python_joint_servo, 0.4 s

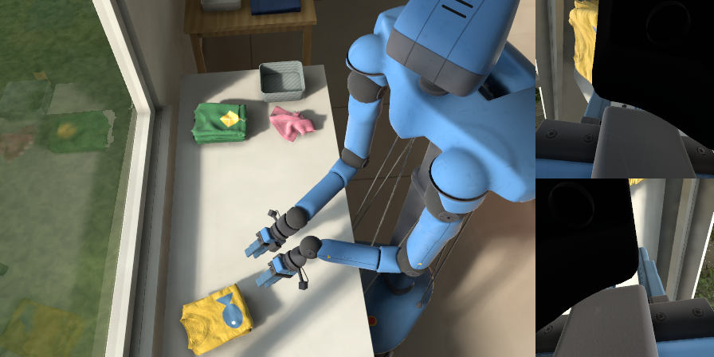R joints -26 -7 100 -27 -50 -53, 532 -78 122, 77 -1 -64, 64 -1 77, 30. L joints -32 -4 97 -30 -51 -49, 532 40 121, 77 -1 -64, -64 1 -77, 30. Torso joints 767. Base. Camera 674 662 1676, -16 -54 -83, -93 35 -5
right.servo_j([-0.460, -0.118, 1.737, -0.479, -0.865, -0.929])
right.gripper.move(0.030)
left.servo_j([-0.555, -0.070, 1.686, -0.532, -0.893, -0.852])
left.gripper.move(0.030)
torso.move(0.767)
base.move(0.000, 0.000, 0.000)

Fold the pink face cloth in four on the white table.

right.servo_j([-0.459, -0.118, 1.737, -0.478, -0.863, -0.929])
left.servo_j([-0.556, -0.070, 1.686, -0.533, -0.894, -0.851])
base.move(-0.027, -0.072, -0.040)
